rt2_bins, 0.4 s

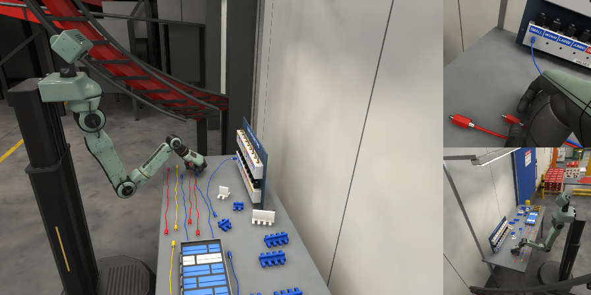R 563 210 9, -2 30 -95, 98 -19 -8, 11, tips 22 35 129, 23 78 131, 8 53 89, -13 48 80. Base. Camera 387 -1327 885, 19 88 -43, 98 -21 1

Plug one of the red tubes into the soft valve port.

0 129 130 121 128 129 127 229 128 128 128 128 128 128 128 128 128 128 128 128 128 128 128
